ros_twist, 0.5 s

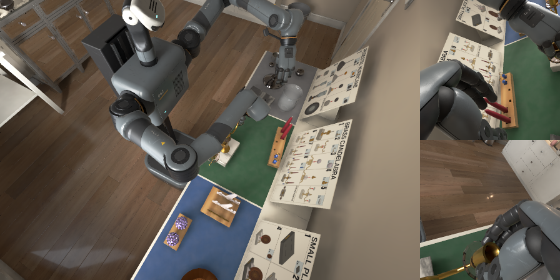R 414 105 189, 0 -4 -100, -62 78 -4, 22, tips 16 27 123, 25 65 125, 6 65 125, -13 40 65. L 500 297 323, 3 5 -100, -50 86 3, 39, tips 17 -19 124, 26 -74 125, 6 -75 125, -13 -40 66. Base. Camera 539 -428 996, -21 40 -89, 88 47 0

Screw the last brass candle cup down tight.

right_twist: {linear: {x: 0.000, y: 0.001, z: 0.000}, angular: {x: 0.00, y: -0.04, z: -1.36}}
right_gripper: {position: 0.006}
right_thumb: {thumb_x: 0.000, thumb_y: 0.002, thumb_z: 0.000}
right_index: {index_x: -0.001, index_y: -0.002, index_z: 0.000}
right_middle: {middle_x: 0.000, middle_y: -0.003, middle_z: -0.001}
right_ring: {ring_x: 0.000, ring_y: 0.000, ring_z: -0.008}
left_twist: {linear: {x: 0.000, y: 0.000, z: 0.000}, angular: {x: 0.00, y: 0.00, z: 0.00}}
left_gripper: {position: 0.039}
left_thumb: {thumb_x: 0.000, thumb_y: 0.000, thumb_z: 0.000}
left_index: {index_x: 0.000, index_y: 0.000, index_z: 0.000}
left_middle: {middle_x: 0.000, middle_y: 0.000, middle_z: 0.000}
left_ring: {ring_x: 0.000, ring_y: 0.000, ring_z: 0.000}
cmd_vel: {linear: {x: 0.000, y: 0.000}, angular: {z: 0.000}}
